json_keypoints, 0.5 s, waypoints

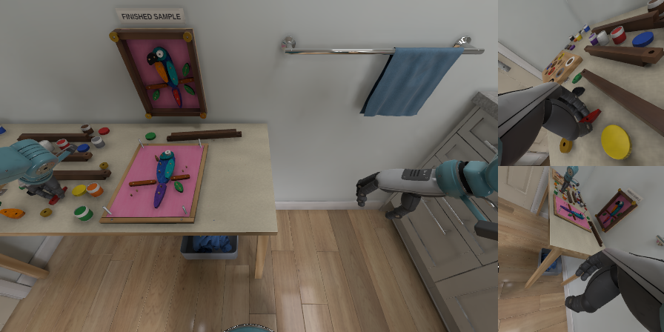R 402 -290 145, 0 0 -100, 64 77 0, 44, tips 15 17 125, 23 75 125, 6 76 126. L 521 605 15, 0 0 -100, -13 -99 0, 12, tips 15 -33 124, 23 -59 125, 6 -60 125. Base. Head 0 49. Camera 164 0 555, 66 0 -75, 0 -100 0
{"right": {"points": [401.5, -290.3, 265.2, 381.6, -314.6, 145.0, 422.1, -265.4, 145.3], "thumb": [15.3, 17.2, 124.7], "index": [23.4, 75.4, 125.5], "middle": [6.4, 76.4, 125.9]}, "left": {"points": [520.5, 605.1, 135.4, 519.0, 589.6, 15.3, 523.2, 621.1, 15.4], "thumb": [15.2, -32.7, 124.0], "index": [23.5, -58.8, 125.4], "middle": [6.2, -60.3, 124.9]}, "base": [0.0, 0.0, 0.000], "head": [0.000, 0.849]}

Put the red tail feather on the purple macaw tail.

{"right": {"points": [401.4, -290.3, 265.3, 381.6, -314.6, 145.2, 422.1, -265.4, 145.5], "thumb": [15.2, 17.3, 124.7], "index": [23.4, 74.8, 125.5], "middle": [6.3, 76.5, 125.8]}, "left": {"points": [520.4, 604.4, 170.3, 519.7, 594.9, 50.3, 522.3, 614.7, 50.4], "thumb": [15.8, -37.3, 122.8], "index": [23.0, -56.1, 124.7], "middle": [6.1, -58.3, 124.2]}, "base": [0.0, 0.1, 0.000], "head": [-0.001, 0.849]}
